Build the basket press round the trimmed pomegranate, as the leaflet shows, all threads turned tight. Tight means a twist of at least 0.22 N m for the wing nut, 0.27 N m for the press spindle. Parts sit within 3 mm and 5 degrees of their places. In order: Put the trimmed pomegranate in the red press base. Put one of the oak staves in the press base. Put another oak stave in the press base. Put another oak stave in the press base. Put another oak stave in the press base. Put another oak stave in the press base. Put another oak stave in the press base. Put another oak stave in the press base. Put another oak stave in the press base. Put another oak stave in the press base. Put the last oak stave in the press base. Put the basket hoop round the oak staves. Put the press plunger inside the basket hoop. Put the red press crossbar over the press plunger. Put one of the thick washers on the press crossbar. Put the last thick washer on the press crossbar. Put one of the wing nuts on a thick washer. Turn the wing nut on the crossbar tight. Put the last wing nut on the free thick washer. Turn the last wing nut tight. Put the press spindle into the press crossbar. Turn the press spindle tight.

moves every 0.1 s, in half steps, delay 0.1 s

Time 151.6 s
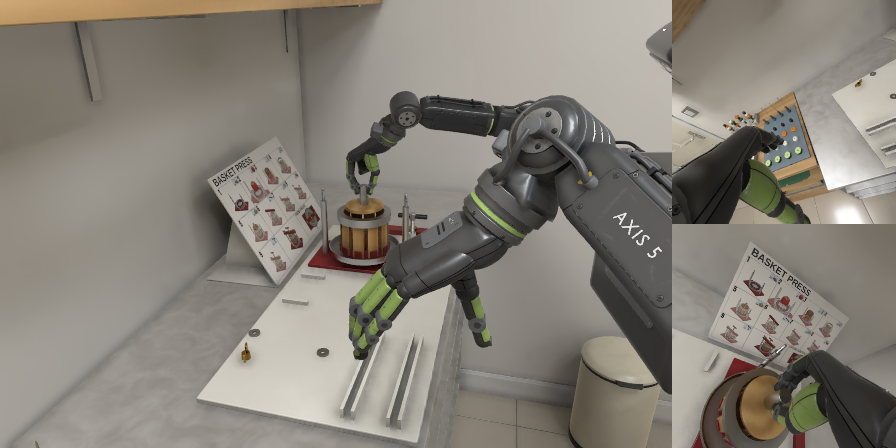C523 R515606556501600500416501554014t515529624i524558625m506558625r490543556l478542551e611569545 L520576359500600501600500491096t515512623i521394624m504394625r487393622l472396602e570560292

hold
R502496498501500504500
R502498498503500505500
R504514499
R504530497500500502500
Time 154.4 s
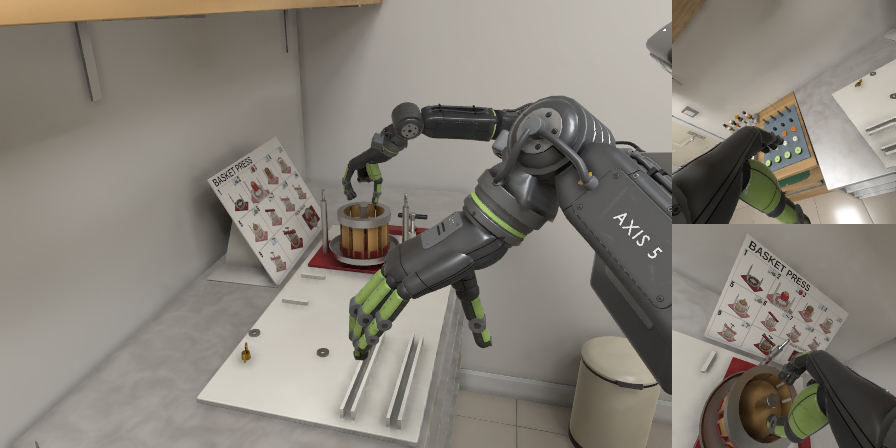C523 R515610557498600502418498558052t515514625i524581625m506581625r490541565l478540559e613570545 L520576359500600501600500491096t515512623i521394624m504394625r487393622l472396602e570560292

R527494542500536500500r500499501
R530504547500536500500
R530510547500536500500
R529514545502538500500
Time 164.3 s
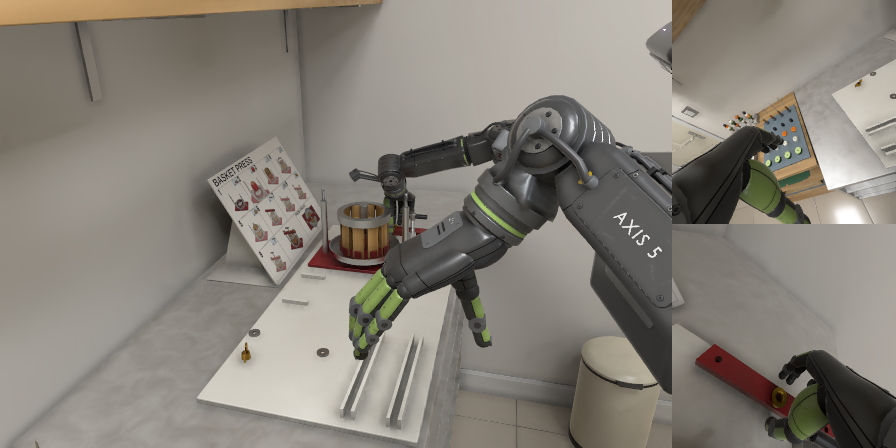C523 R539648597501600500533500594055t515511624i523581626m506581625r490541566l479539559e598577542 L520576359500600501600500491096t515512623i521394624m504394625r487393622l472396602e570560292

R500512500500498500500t500512500i500488500m500488500
R500510498t500512500i500488500m500488500
R502504498t500511500i500487500m500488500
Rt500510500i500489500m500491500
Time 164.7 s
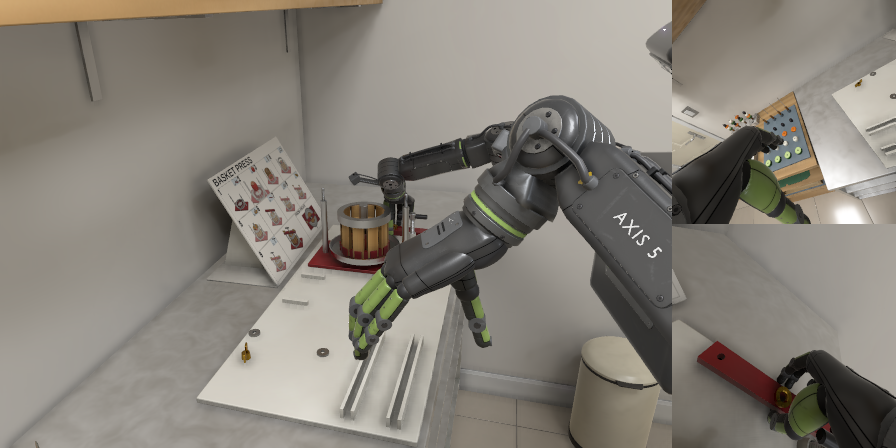C523 R538650597501600500532500595035t515520624i524570626m506571625r490541566l479539559e597578542 L520576359500600501600500491096t515512623i521394624m504394625r487393622l472396602e570560292

Rt500499500i500498500m500498499
R501502496t500506498i499496498m500496497
Rt501514496i499493497m499493497r500500497l500500497
Rt502519495i499490497m499490497
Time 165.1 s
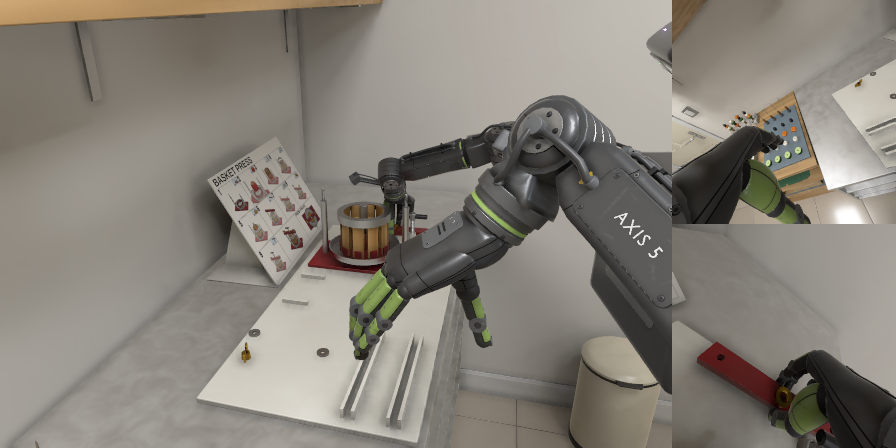C523 R539650597501600500532499595030t515522625i524566626m507569626r490541566l479539559e597578542 L520576359500600501600500491096t515512623i521394624m504394625r487393622l472396602e570560292

Rr500500497
Ri498487496m500491497r500500497l501501498
R501500496500500500500l501501498
Rr500500497l501501498
R501498496l500500498
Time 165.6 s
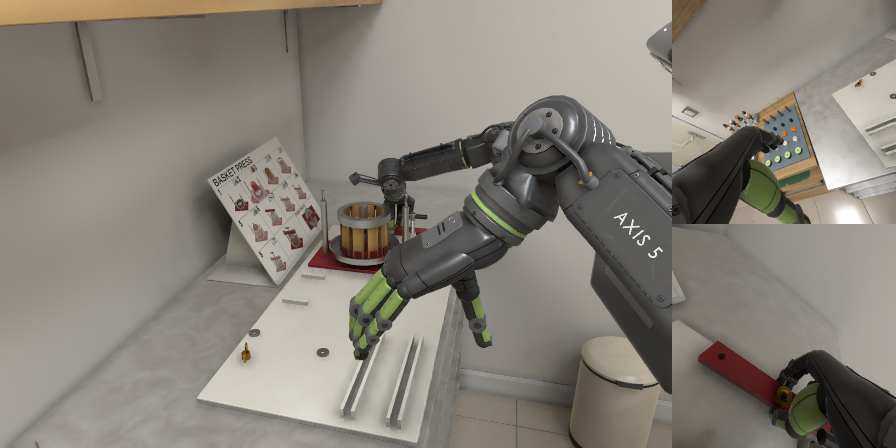C523 R539650597501600501532499595027t515524624i524567626m506567625r490541561l479540555e597578542 L520576359500600501600500491096t515512623i521394624m504394625r487393622l472396602e570560292

R501488496r500501497l500500498
R501470496
R500438498t501518495i499489497r500501498l500501498
R502412498
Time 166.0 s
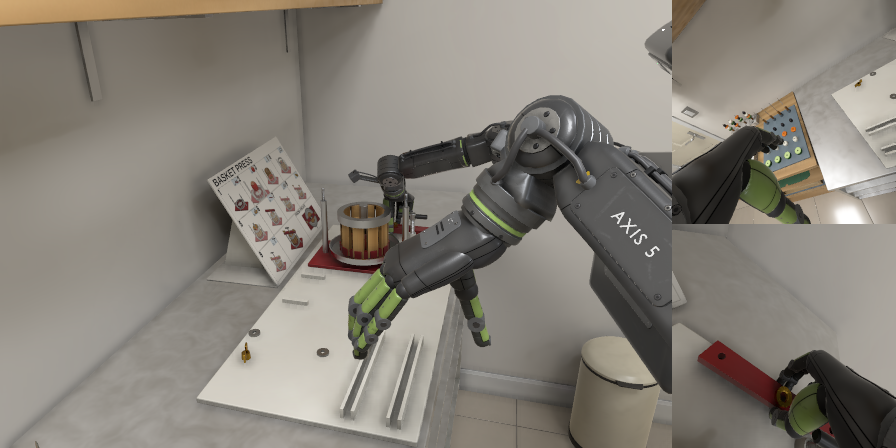C523 R538647597501600500532499595027t515524624i524566625m506566625r490541558l479541552e597577542 L520576360500600501600500491096t515512623i521394624m504394625r487393622l472396602e570560292

R503392495e513466504
R500386490r500501499e509466502
R488392472e500470498
R473404448e491474494
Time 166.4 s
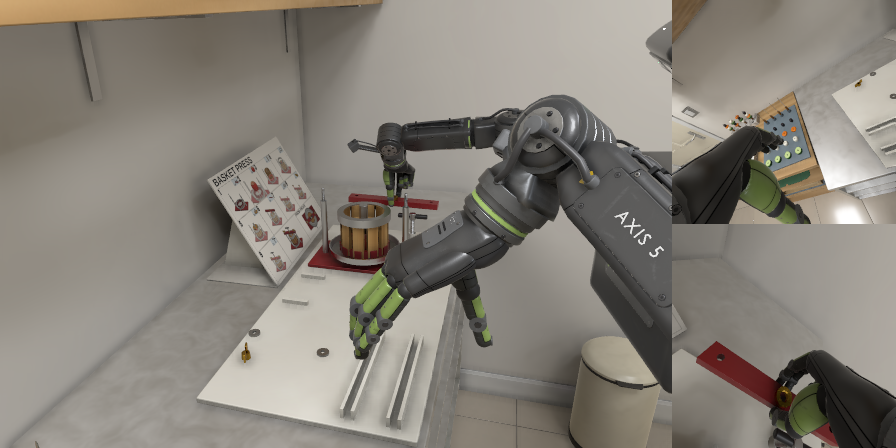C523 R538625596501600500533500595027t515524624i524566625m507566625r490542556l478541551e601571543 L520576359500600501600500491096t515512623i521394624m504394625r487393622l472396602e570560291

R464412432502498500500e476470491
R460418424
R459424418
R459430416
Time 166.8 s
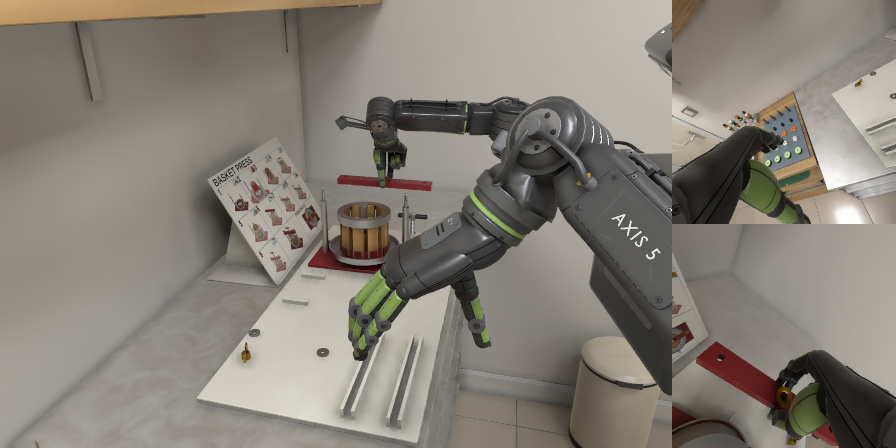C523 R530608581501600501532499595027t515524624i524566625m507566625r490542556l478541551e598565541 L520576359500600501600500491096t515512623i521394624m504394625r487393622l472396602e570561292

R456436415
R457444417
R463458428498498500500
R472476440e469480480
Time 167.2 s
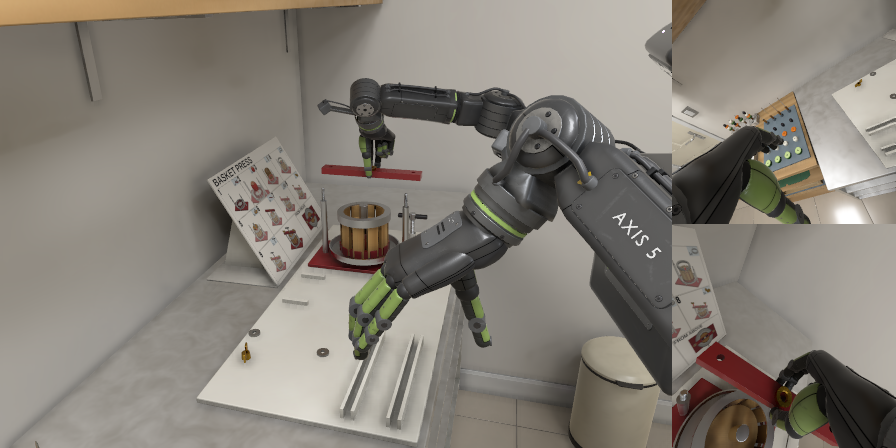C523 R520596564501600501532499595027t515524624i524565625m507566625r490542556l478541551e589560536 L520576359500600501600500491096t515512623i521394624m504394625r487393622l472396602e570561292

R482498459
R489512474
R498522488
R501520496t503518495r499501499
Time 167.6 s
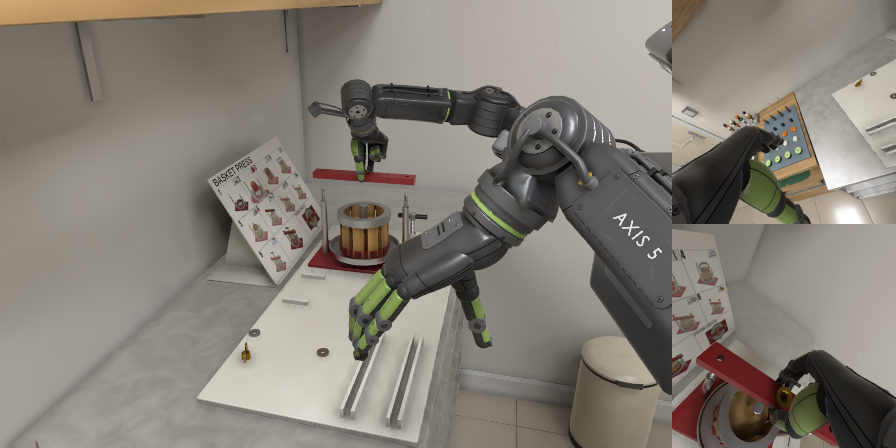C523 R516597556500600500531500595027t515524624i524565625m507566625r490542556l478541551e584558534 L520576359500600501600500491096t515512623i521394624m504394625r487393622l472396602e570560291

R504512497
hold
hold
hold
hold
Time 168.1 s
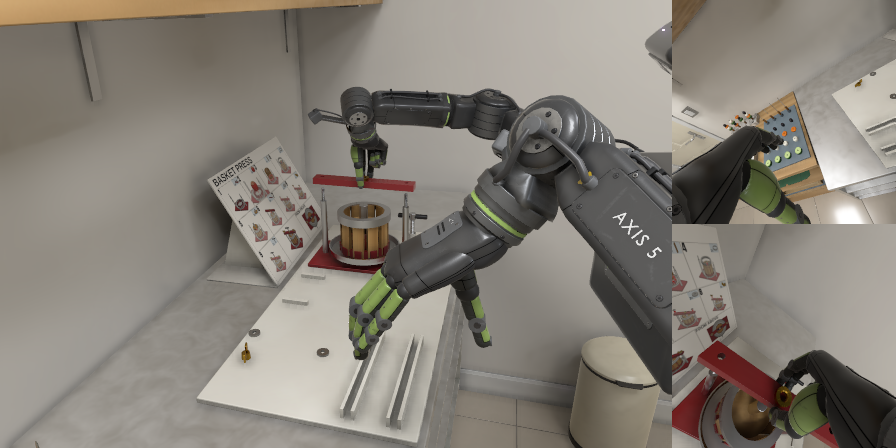C523 R516600556500600500531500595027t516524624i524566625m507566625r490543556l478542551e584559534 L520576359500600501600500491096t515512623i521394624m504394625r487393622l472396602e570560291

R502494500500500498500
R502496500
R502504498
R502510498
R502506498
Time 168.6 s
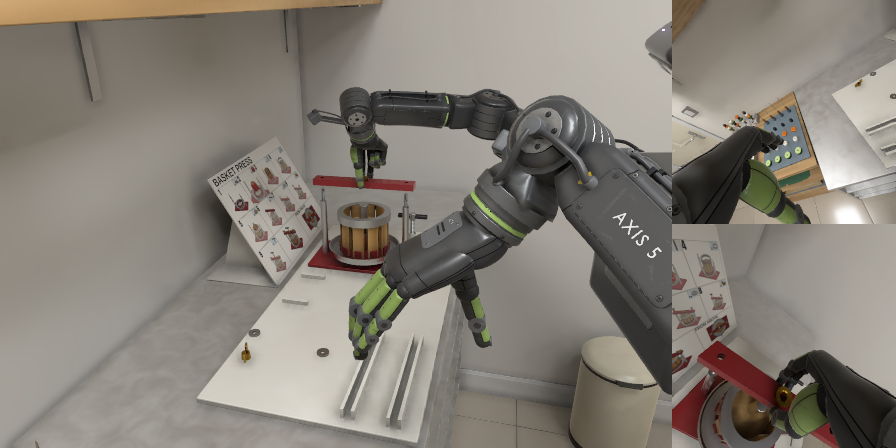C523 R516601556501600500531500595027t516524624i524566625m507566625r490543556l478542551e584560534 L520576359500600501600500491096t515512623i521394624m504394625r487393622l472396602e570560291

hold
hold
hold
hold
R504492497
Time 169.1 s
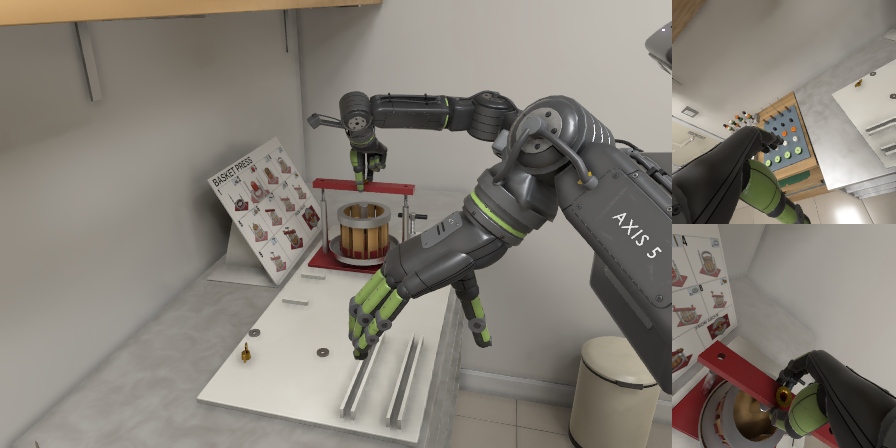C523 R515602556501600500531500595027t516524624i524566625m507566625r490543556l478542551e584560534 L520576359500600501600500491096t515512623i521394624m504394625r487393622l472396602e570560291

hold
hold
hold
R504502497
R504512497498500500500
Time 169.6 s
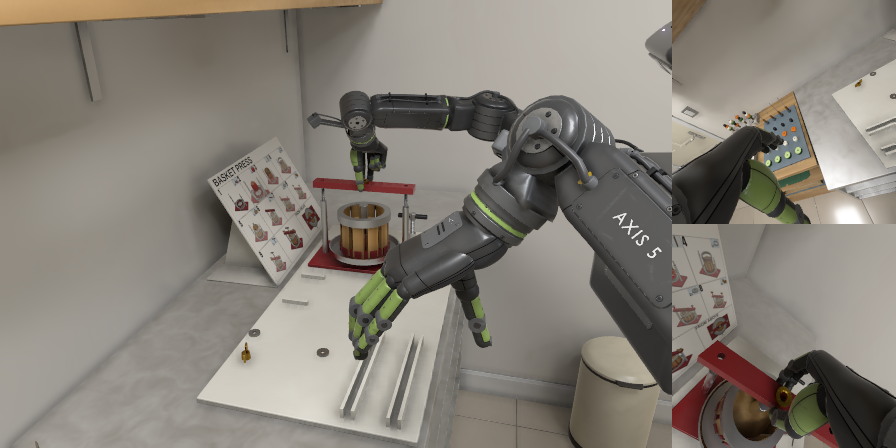C523 R516602556501600500531500595027t516524624i524566625m507566625r490543556l478542551e584560534 L520576359500600501600500491096t515512623i521394624m504394625r487393622l472396602e570560291

R504516499
R502516500
R502516498
R501516496
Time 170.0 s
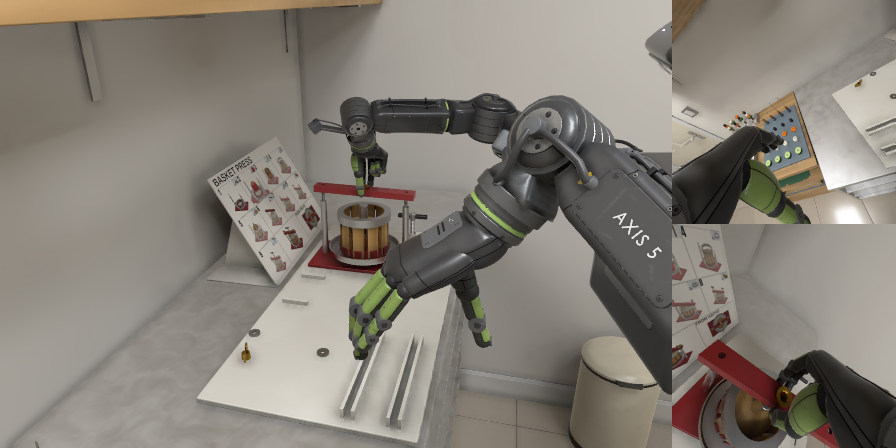C523 R516606556501600499531501595027t516524624i524566625m507566625r490543556l478542551e584562535 L520576359500600501600500491096t515512623i521394624m504394625r487393622l472396602e570560291

R504516497t501518495
R504514497
R502506498
hold
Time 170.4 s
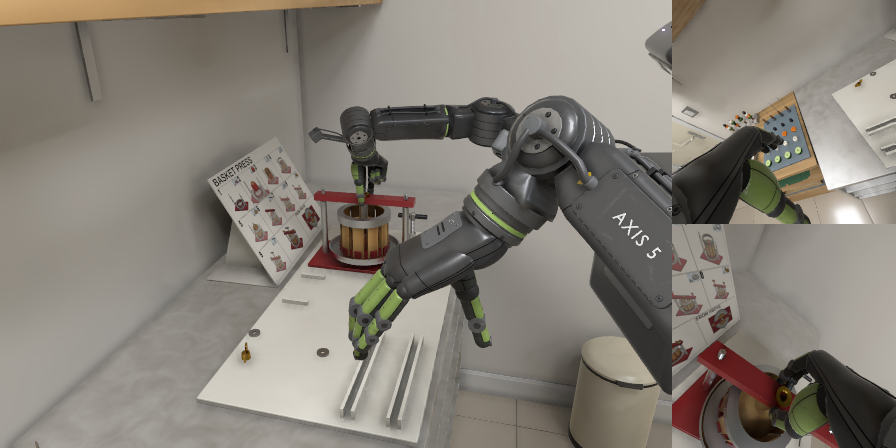C523 R516611556501600499531501595027t515524624i524566626m507566625r490543556l478542551e584564535 L520576359500600501600500491096t515512623i521394624m504394625r487393622l472396602e570560291

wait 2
Rt500509498i499495499m500495498
R504490497t499500500i500499500m500499500
R504478497t500498500i500502500m500502500
R502466498t500496500i500504500m500504500
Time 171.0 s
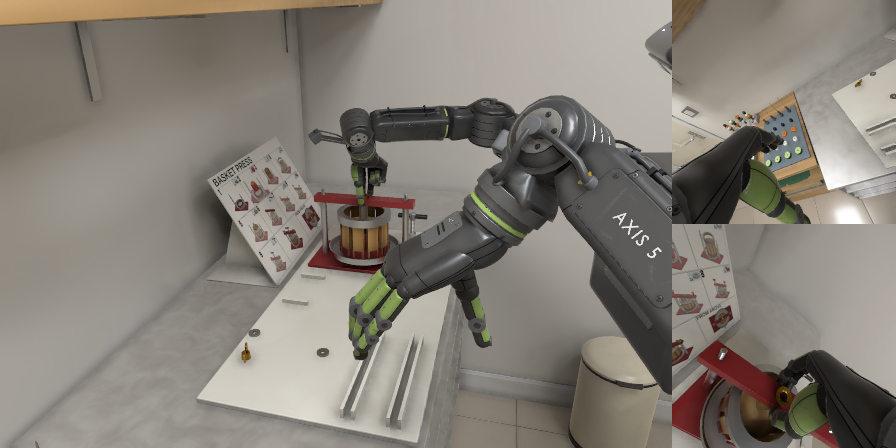C523 R516611556501600499531501595029t515523624i524566626m507566625r490543556l478542551e584564535 L520576359500600501600500491096t515512623i521394624m504394625r487393622l472396602e570560291

R502456498t500492500i500512500m500511500r500499502l500499502e495478493
R502448498t500495500i500510500r501497503l500499504
R502452500m500506500r500498506l500499503
R502466500r500499504l501499505
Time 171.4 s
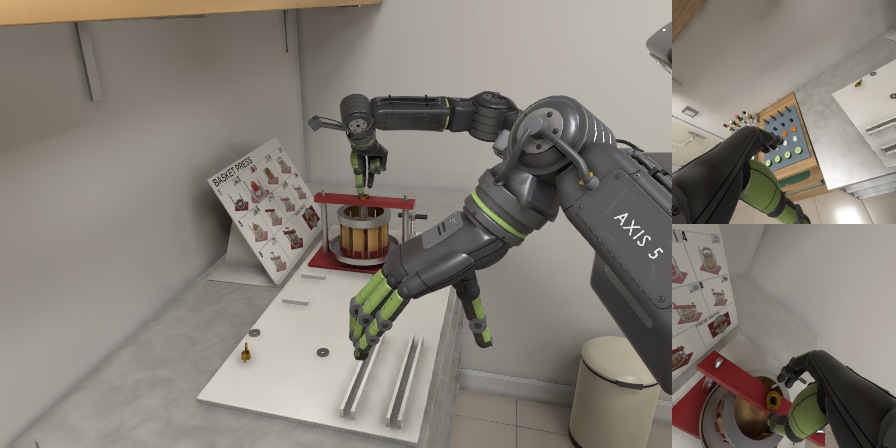C523 R516602556501600499531501595045t515516624i524576626m507576625r490541558l478541553e584560534 L520576359500600501600500491096t515512623i521394624m504394625r487393622l472396602e570560291

R504482499i499500500
Rr500500502l501499504
Rr500500502l500500502
Rr500500502
